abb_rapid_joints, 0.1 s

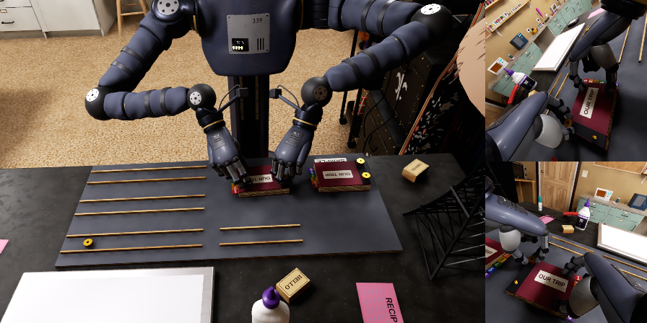R joints 53 39 -67 124 33 -71 83, 485 -27 813, 1 42 -91, 100 5 3, 48, tips 15 16 124, 24 78 125, 7 80 126, -10 40 66, -21 39 59. L joints 102 40 -115 115 60 -44 54, 506 73 820, 0 0 -100, -80 60 0, 10, tips 15 -34 124, 24 -61 125, 6 -59 125, -10 -43 56, -22 -42 51. Torso joints 571. Base. Camera 1180 -25 1491, -74 -1 -68, 2 100 -4
T_ROB_R: MoveAbsJ [53.0,39.0,-66.9,123.5,33.2,-70.8,83.1], vmax, fine, tool0;
T_ROB_R: g_MoveTo 48.0;
T_ROB_R: Set_thumb [15.1,15.8,124.4];
T_ROB_R: Set_index [23.9,78.1,125.4];
T_ROB_R: Set_middle [6.5,79.5,125.5];
T_ROB_R: Set_ring [-9.7,40.2,65.8];
T_ROB_R: Set_little [-21.4,38.9,59.4];
T_ROB_L: MoveAbsJ [102.1,39.6,-115.2,115.4,60.2,-43.7,54.1], vmax, fine, tool0;
T_ROB_L: g_MoveTo 10.5;
T_ROB_L: Set_thumb [14.8,-34.3,123.6];
T_ROB_L: Set_index [23.6,-60.6,125.1];
T_ROB_L: Set_middle [5.5,-59.0,124.6];
T_ROB_L: Set_ring [-10.1,-43.0,55.9];
T_ROB_L: Set_little [-22.0,-41.8,50.7];
Set_torso [570.6];
Set_base [0.0,0.0,0.0];

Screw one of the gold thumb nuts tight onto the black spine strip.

T_ROB_R: MoveAbsJ [52.7,38.8,-67.3,122.4,34.3,-70.5,82.7], vmax, fine, tool0;
T_ROB_R: g_MoveTo 49.7;
T_ROB_R: Set_thumb [14.9,16.8,124.4];
T_ROB_R: Set_index [23.8,77.9,125.0];
T_ROB_R: Set_middle [4.0,82.0,127.5];
T_ROB_R: Set_ring [-9.8,40.3,66.0];
T_ROB_R: Set_little [-20.7,38.8,59.4];
T_ROB_L: MoveAbsJ [102.1,39.5,-115.2,115.1,60.5,-43.5,53.8], vmax, fine, tool0;
T_ROB_L: g_MoveTo 0.0;
T_ROB_L: Set_thumb [16.8,-47.4,119.5];
T_ROB_L: Set_index [22.3,-52.2,122.7];
T_ROB_L: Set_middle [5.6,-53.4,122.4];
T_ROB_L: Set_ring [-10.2,-43.2,55.8];
T_ROB_L: Set_little [-21.3,-41.2,51.1];
Set_base [-0.1,0.0,0.0];
